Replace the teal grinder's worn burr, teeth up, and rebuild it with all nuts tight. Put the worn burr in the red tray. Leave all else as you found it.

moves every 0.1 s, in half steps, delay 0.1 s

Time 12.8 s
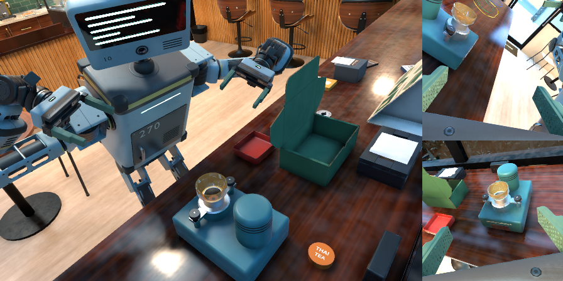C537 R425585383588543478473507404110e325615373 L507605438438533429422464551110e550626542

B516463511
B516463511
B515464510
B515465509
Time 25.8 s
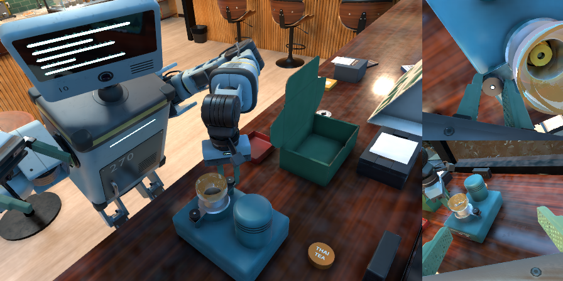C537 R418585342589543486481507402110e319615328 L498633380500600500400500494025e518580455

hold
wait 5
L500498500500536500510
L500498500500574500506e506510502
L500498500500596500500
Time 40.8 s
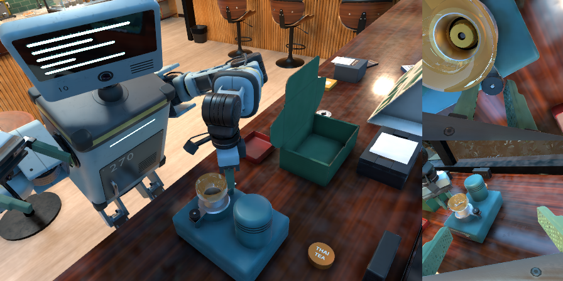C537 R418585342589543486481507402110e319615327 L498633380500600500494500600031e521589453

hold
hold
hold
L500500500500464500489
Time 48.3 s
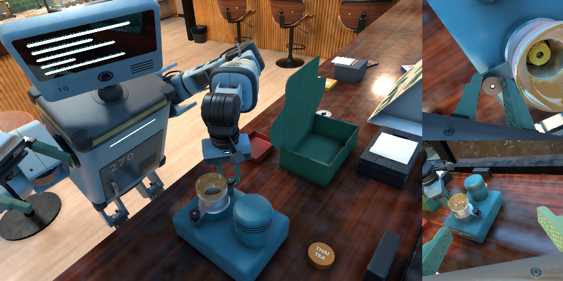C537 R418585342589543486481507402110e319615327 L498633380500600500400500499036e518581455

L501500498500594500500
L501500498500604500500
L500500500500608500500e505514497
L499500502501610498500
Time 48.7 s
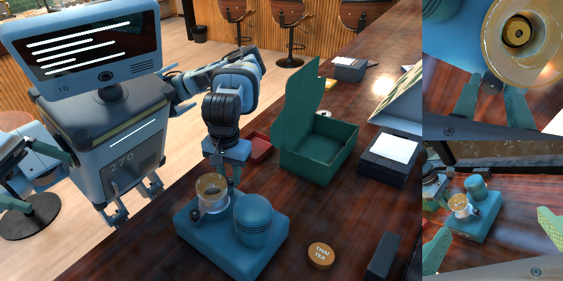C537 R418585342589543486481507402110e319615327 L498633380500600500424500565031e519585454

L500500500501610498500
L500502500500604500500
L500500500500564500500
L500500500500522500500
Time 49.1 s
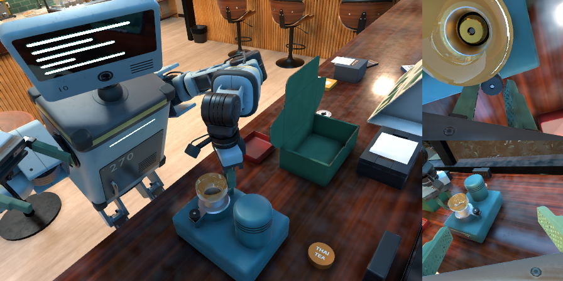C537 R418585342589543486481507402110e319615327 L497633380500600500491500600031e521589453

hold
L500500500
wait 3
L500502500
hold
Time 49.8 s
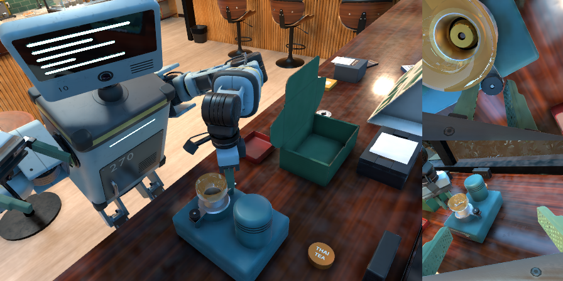C537 R418585342589543486481507402110e319615327 L498633380500600500494500600031e521589453

hold
hold
L500500500500464500489
L500500500500428500500
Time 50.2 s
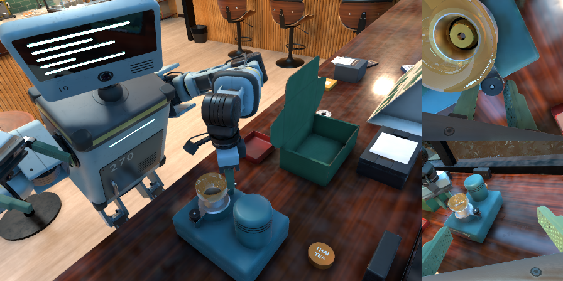C537 R418585342589543486481507402110e319615327 L498633380500600500484500599027e520589453

L500500500500406500500e494478506
L500500500499394502500
L500498500499390502500
L500498500500390500494
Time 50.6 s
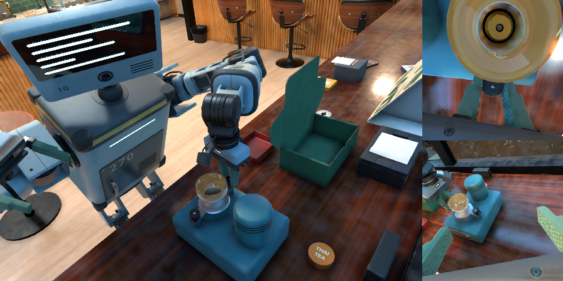C537 R418585343589543486481507402110e319615327 L498633380500600500420500560025e519585454

L500498500500390500500
L500498500500398500500e491476508
L500498500500436500500
L500498500500476500500
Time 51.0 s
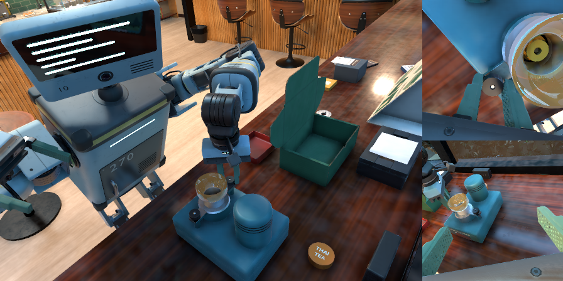C537 R418585342589543486481507402110e319615327 L498633380500600500400500496025e518581455

hold
hold
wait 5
L500498500500536500510
L500498500500574500506
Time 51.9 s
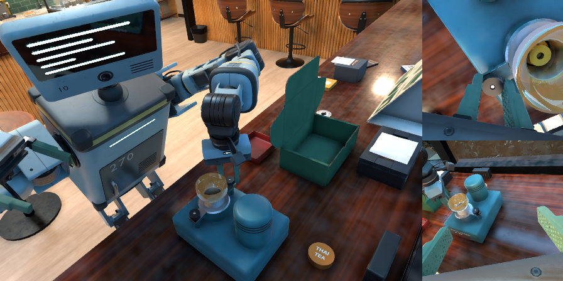C537 R418585342589543486481507402110e319615327 L498633380500600500400500497027e518581455

L499500502500596500500
L499500502500604500500
L500500500500608500500e505514497
L500500500501610498500
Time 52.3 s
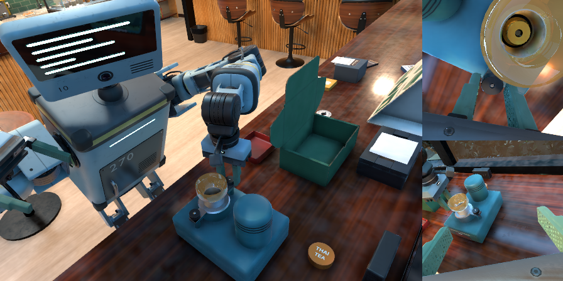C537 R418585342589543486481507402110e319615327 L497632380500600500424500565031e520585454

L500502500501612498500
L500502500500604500500
L500500500500564500500
hold
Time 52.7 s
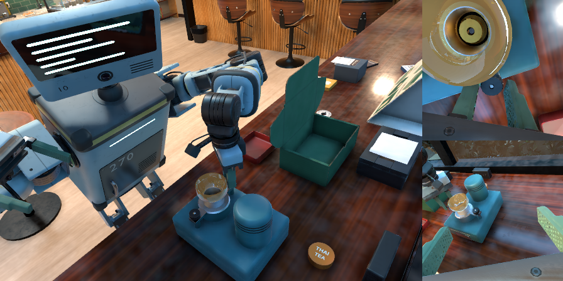C537 R418585342589543486481507402110e319615327 L498633380500600500491500600031e521589453

L500500500
L500500500500500500500
hold
L500500500500494500489
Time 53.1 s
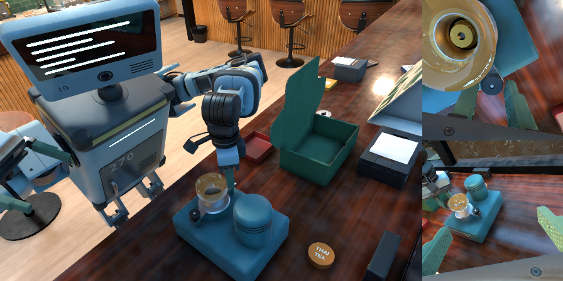C537 R418585342589543486481507402110e319615327 L498632380500600500495500600031e521589453

L500500500500464500500
L500500500500430500500e495484503
L499500502500406500500
L500500500502396501500
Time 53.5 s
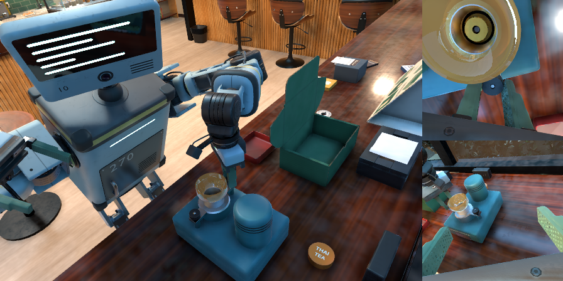C537 R418585342589543485481507402110e319615327 L498632380500600500451501587025e520587454

L500500500501392502494
L500500500499390502500e492476506
L500500500499388502500
L500500500500396500500
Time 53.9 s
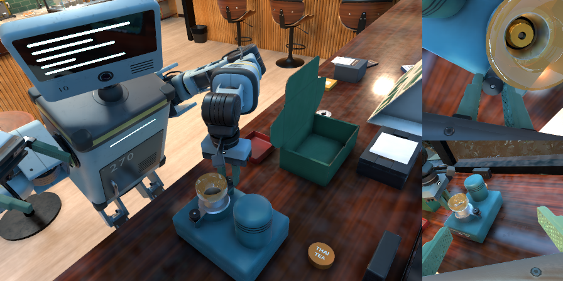C537 R418585343589543486481507402110e319615327 L498633380500600500403500523025e518582454

L500500500500436500500
L500500500500478500500
hold
hold
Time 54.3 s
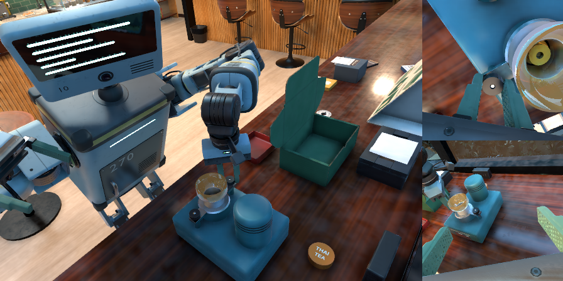C537 R418585343589543485481507402110e319615327 L498633380500600500400500495025e518581455

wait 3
L500502500
hold
hold
L500502500500536500510
L500502500500572500506
L500500500500594500500e507516498
L499500502500606500500
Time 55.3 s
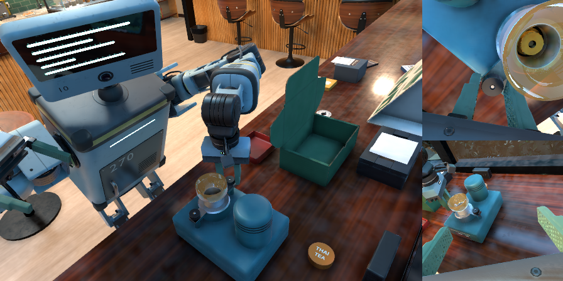C537 R418585342589543486481507402110e319615327 L498633380500600500408500539031e519584454

L500500500500610500500
L500500500501610498500
L500500500501610498500e503512497
L500500500500602500500
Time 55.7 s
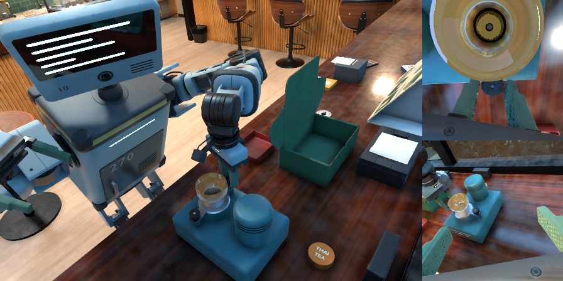C537 R418585342589543486481507402110e319615327 L498633380500600500467500594031e520588453

L500500500500564500500
hold
L500500500500504500500
hold
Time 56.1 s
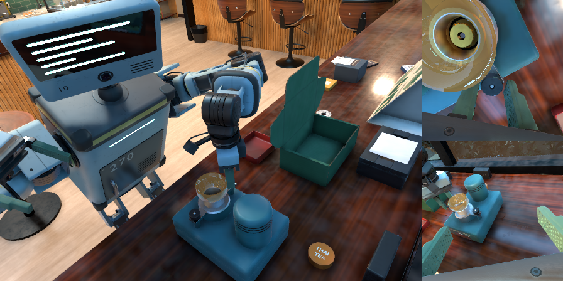C537 R418585342589543486481507402110e319615327 L498633380500600500495500600031e521589453

hold
L500500500500464500489
L500500500500426500500
L499500502500404500500
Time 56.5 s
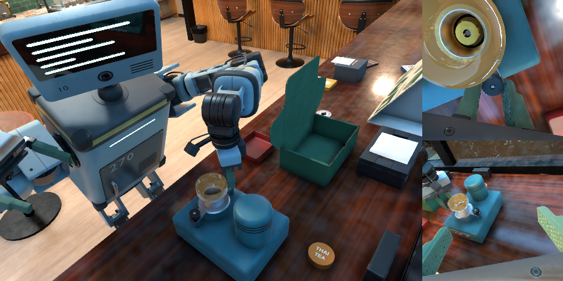C537 R418585342589543486481507402110e319615327 L498633380500600500469500595026e520588453

L500500500500394500500e493478504
L500500500499390502493
L500500500499390502504
L500500500501390502500e493480504
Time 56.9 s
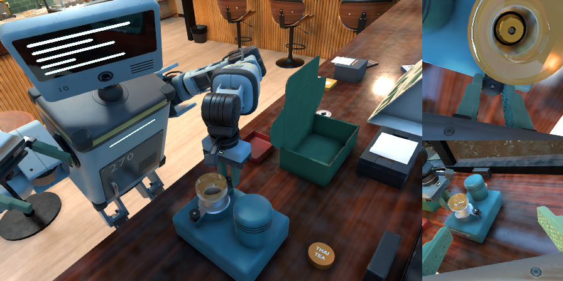C537 R417585343589543485481507402110e319615327 L498633380500600500409500543026e519584454

L500500500501398502500
L500498500500436500500
L500500500500476500500
L500500500
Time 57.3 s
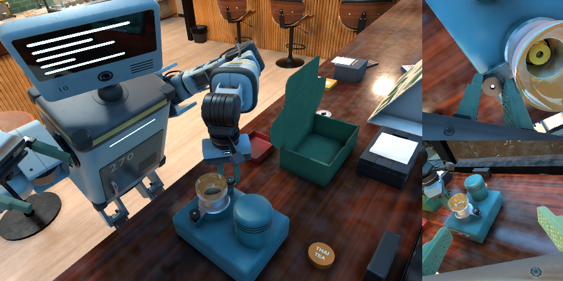C537 R418585342589543486481507402110e319615327 L498633380500600500400500494026e518581455

hold
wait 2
L500500500500536500510
L500500500500574500505
L500500500500596500500e505514497
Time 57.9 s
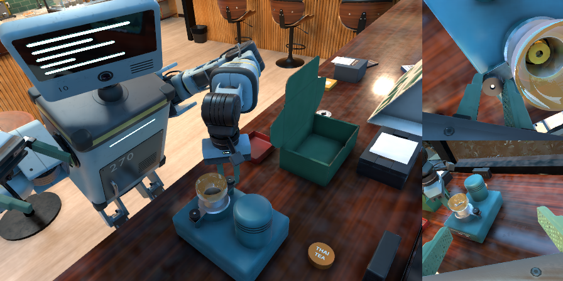C537 R418585343589543486481507402110e319615327 L498633380500600500401500513035e519583454

L500500500501604498500
L500500500501608498500
L499500502500610500500
L502502501500610500500
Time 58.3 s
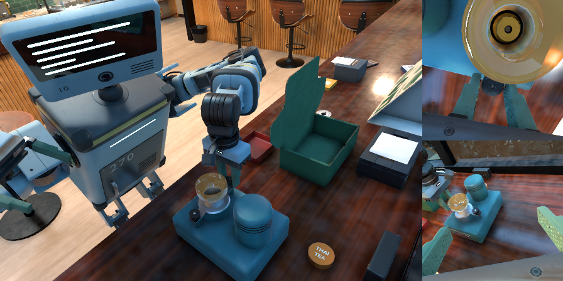C537 R417585342589543485481507402110e318615328 L497633380500600500439500579031e520587453

L500500500500604500500e504514495
L500500500500564500500
L500500500500522500500
hold
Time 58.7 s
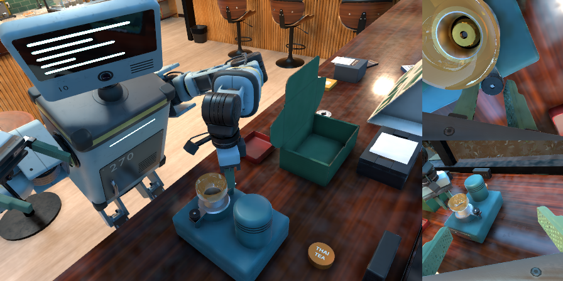C537 R418585342589543486481507402110e319615327 L498633380500600500494500600031e521589453

L500500500500500500500
L500500500500500500489
hold
hold
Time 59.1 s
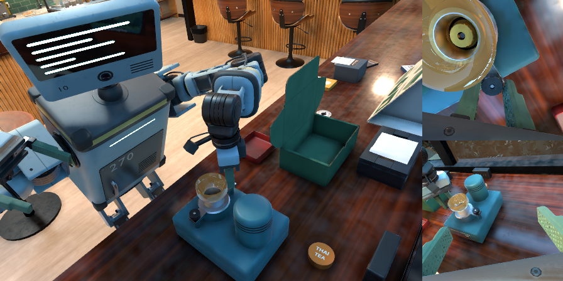C537 R418585342589543486481507402110e319615327 L498633380500600500495500600026e521589453

hold
L500500500500494500500
L500500500500464500493
L500500500500430500504
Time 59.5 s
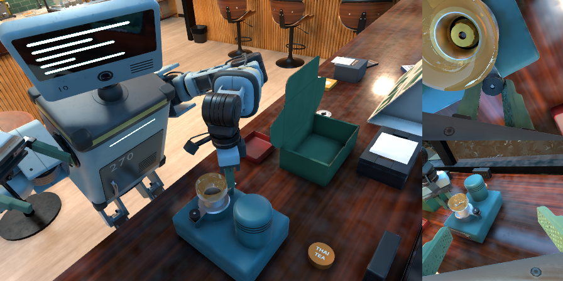C537 R418585342589543486481507402110e319615327 L498633380500600500483500599026e521589453

L500500500500408500500e494478506
L500498500500396500500
L498498499500390500500
L500496500499390502500
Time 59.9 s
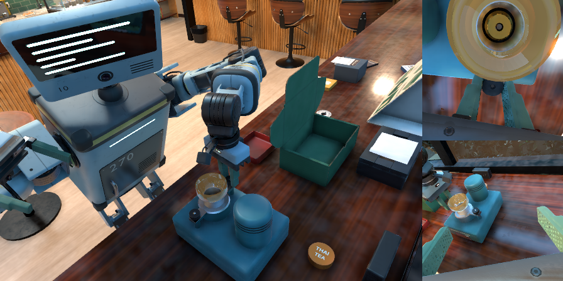C537 R418585343589543486481507402110e319615327 L498632380500600500420500560026e519585454

L500496500499390502500
L500494500500398500500e490476505
L498498499500436500500
L500498500
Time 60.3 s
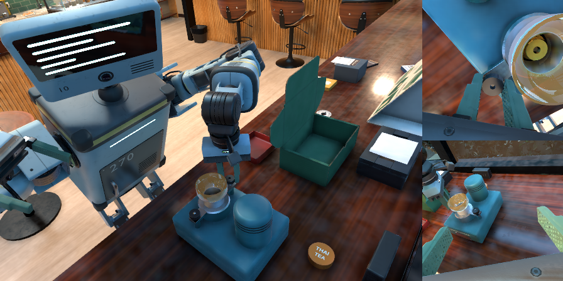C537 R418585342589543485481507402110e318615328 L497632380500600500400500496026e518581455

L500500500500496500500
hold
L500500500
L500496500
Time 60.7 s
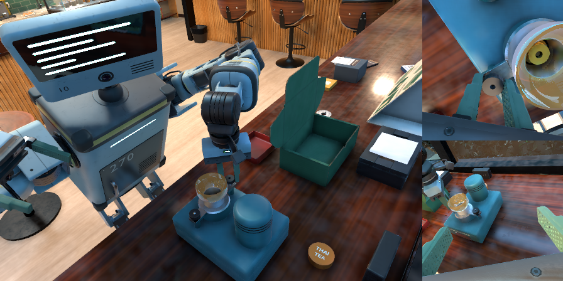C537 R418585342589543486481507402110e318615328 L498632380500600500400500494026e518581455

L500480500500502500500
L498464501498504499500
L485454508489510495500
L472456517482516490500
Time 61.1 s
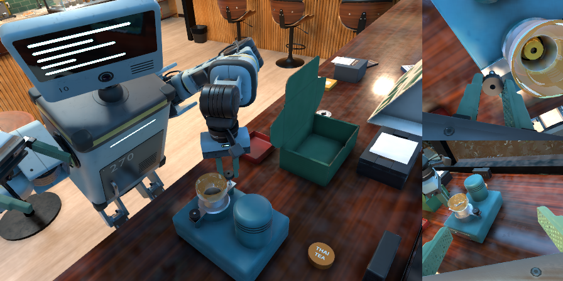C537 R418585342589543486481507402110e318615328 L496625380501600497400501498026e517578457

L461480524478520489500
L456510526478522491500
L454532528481526492500
L454544528486528492500
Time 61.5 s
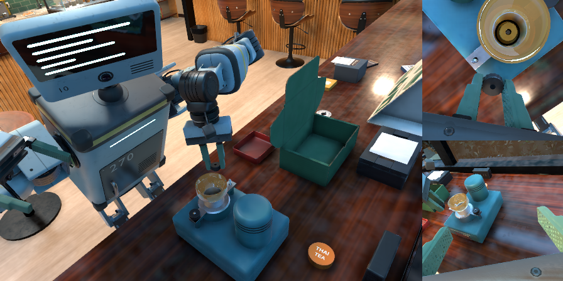C537 R418585343589543486481507402110e318615328 L487626386507598480401510514026e520576465

L454552528494530492500e510508514
L456554528500532494500
L458558527504534495500
L463564526507534496500
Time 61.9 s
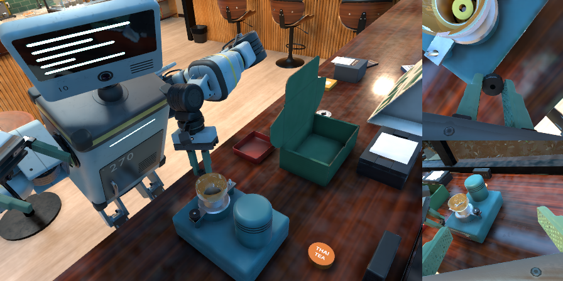C537 R418585343589543486481507402110e319615327 L477637392507597476408515537026e522579466

L465562525513530498500
L467562526518528501500
L472560523522524503500e498526466
L480558519522520503500e497524468
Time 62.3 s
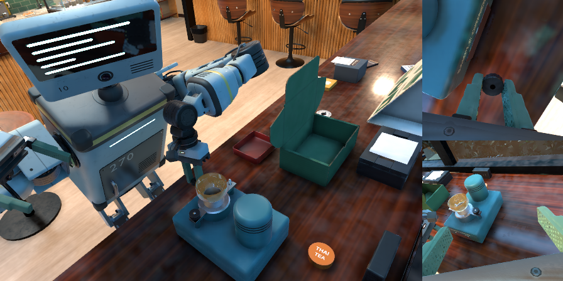C537 R418585343589543486481507402110e319615327 L470651398503599488419509557026e522585460

L485552514520516504500e497526470
L488546511516512503500e501524477
L494534506510508501500
L497524503504506501500
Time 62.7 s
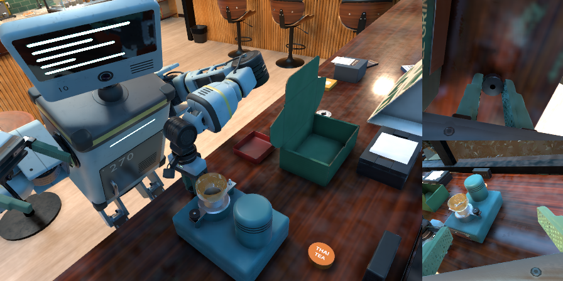C537 R418585342589543486481507402110e319615327 L468661400500600499424501566026e522590454

L499514502
hold
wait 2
L500500500500500500500
hold
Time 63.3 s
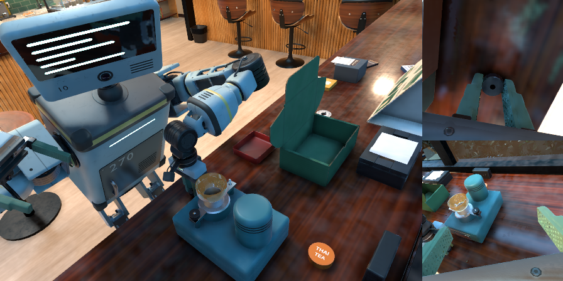C537 R418585342589543486481507402110e319615327 L468662401500600499425500567026e522591454

hold
hold
L500500500500500500518
hold
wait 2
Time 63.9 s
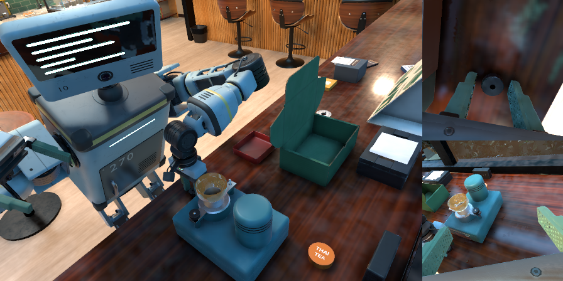C537 R418585342589543486481507402110e319615327 L468662401500600499425500567044e522591454

L500494500
L500478500500502500500
L501454498496504499500
L502432494489510497500
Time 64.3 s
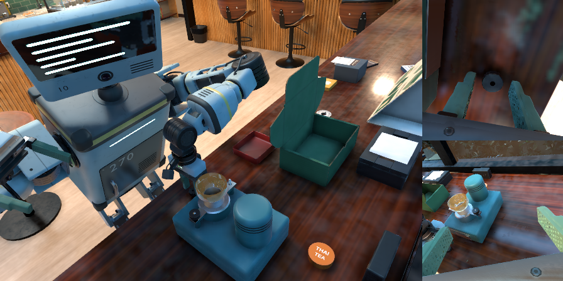C537 R418585342589543486481507402110e319615327 L468657400500600498426501568044e522589455

L502418488481518494500
L503412482477522493500
L506412475478524491500e492462525
L507412464482528490500e488464513
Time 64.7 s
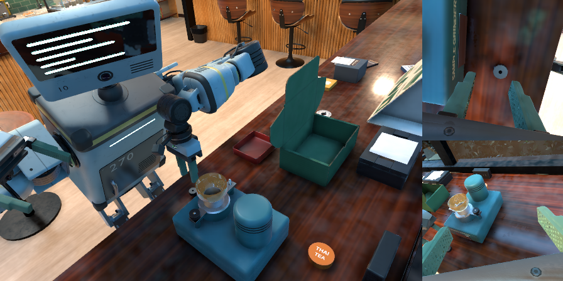C537 R418585343589543486481507402110e319615327 L469638396504598482438516577044e521581461

L507414456488532492500e485470502
L510420447494534492500
L511428436499534491500
L512438426503534490500
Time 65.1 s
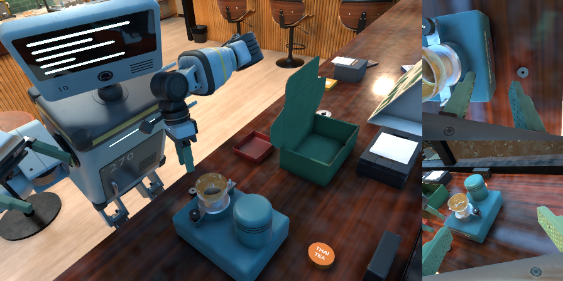C537 R418585343589543485481507402110e319615327 L471621385504597476461524589044e517576458

L514452421509532492500
L514470419516530496500
L513486422519526499500
L513500429521522500500
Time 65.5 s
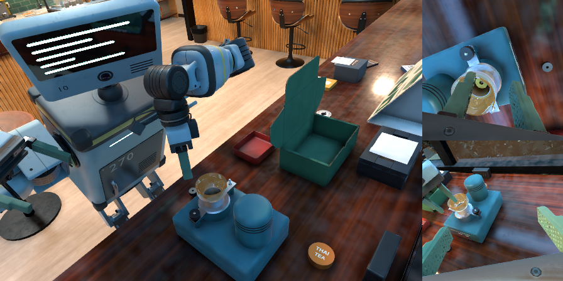C537 R418585342589543485481507402110e319615327 L474613368502599485482515597044e507576443

L512510439521518500500
L508520452516512501500
L506524466512508502500
L504524480508506500500
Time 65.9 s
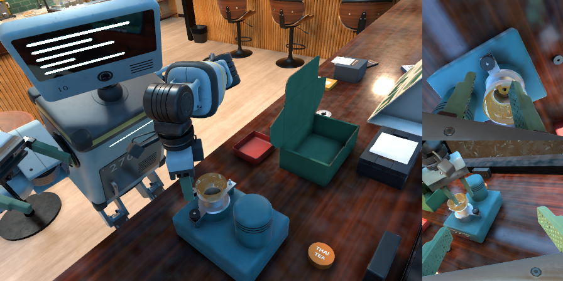C537 R417585342589543485481507402110e319615327 L475616357500600499493501600044e496580430

L503520490
hold
hold
hold
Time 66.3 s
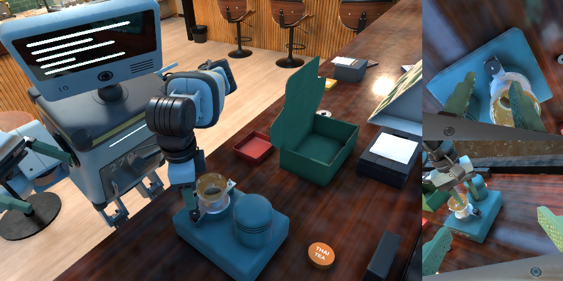C537 R418585343589543486481507402110e319615327 L476619356500600500494500600044e495582428

L501500498
hold
hold
L500516500500502500489
L498532501
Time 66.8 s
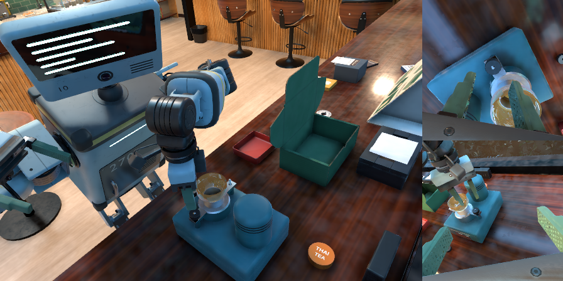C537 R418585342589543486481507402110e319615327 L476619355500600500494500600044e496582428

L499542502
L500544500
L500542500
L500536500
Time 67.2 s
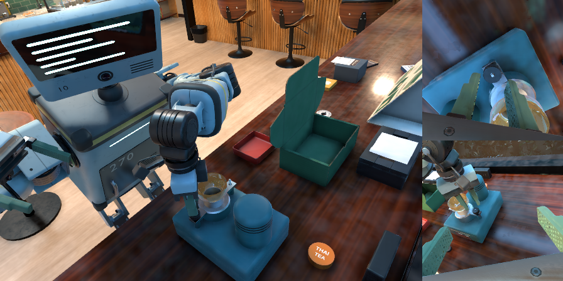C537 R418585343589543486481507402110e319615327 L475628356500600500495500600033e499587428

L500528500
L500520500
hold
hold
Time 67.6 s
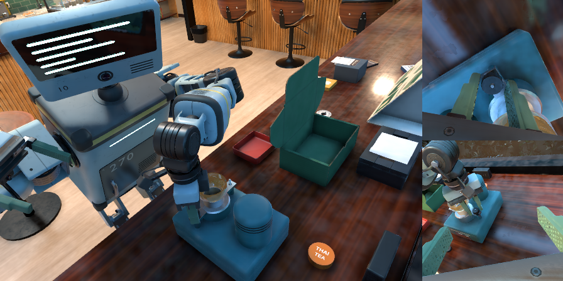C537 R418585342589543486481507402110e319615327 L476634356500600500495500600033e500589428

hold
L500500500500500500482
hold
hold
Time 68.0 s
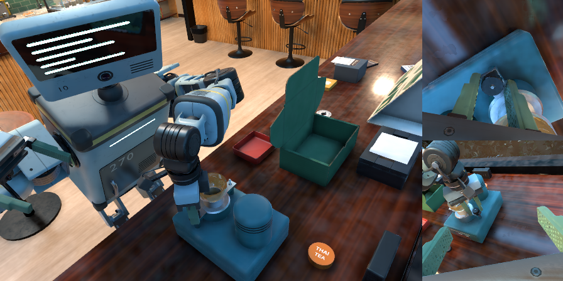C537 R418585342589543486481507402110e319615327 L476634355500600500495500600026e500589428

hold
L500502500500480500500
L500500500500446500500e495486503
L500500500500418500500
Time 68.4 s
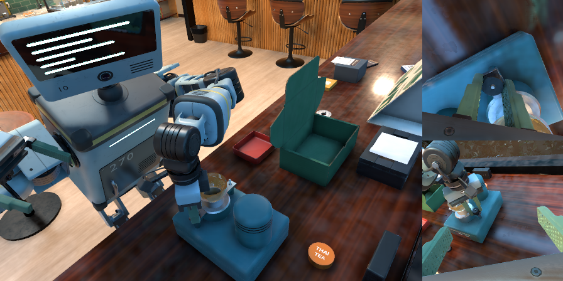C537 R418585343589543486481507402110e319615327 L476634355500600500476500597026e500587428

L500500500500400500500
L500500500499392502500
L500500500499390502500
L500500500499390502500
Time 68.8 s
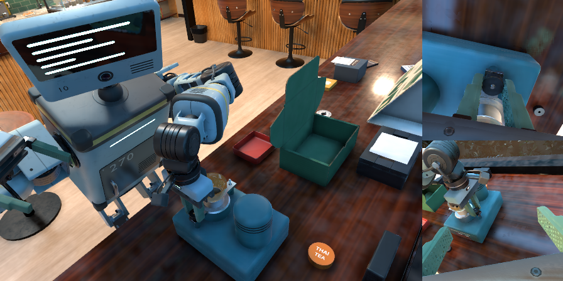C537 R418585343589543485481507402110e319615327 L476634356500600500415500552026e499585429

L501500498499390502500
L501500498499414502500e492484500
L501500498499458502500
hold
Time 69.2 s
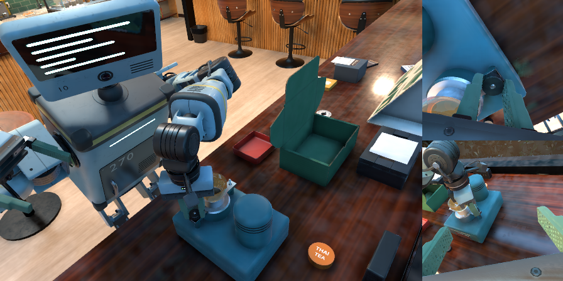C537 R417585343589543486481507402110e319615327 L475634356501600500400501495026e497582430

hold
hold
L501500498499536502510
L501500498500574500505
L500500500500596500500
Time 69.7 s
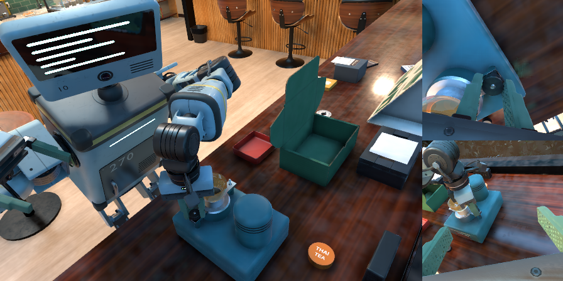C537 R418585343589543486481507402110e319615327 L475634356500600500401500512036e498583429

L499500502500606500500
L502500501500610500500
L500502500500610500500
L500502500500610500500
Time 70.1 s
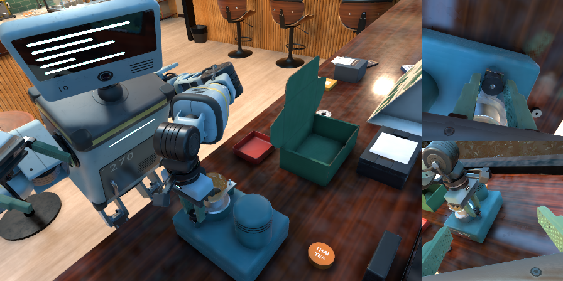C537 R418585343589543486481507402110e319615327 L476634356500600500439500579031e500587429

L500500500501602498500e501506498
L500500500501564498500
hold
L500500500500504500500
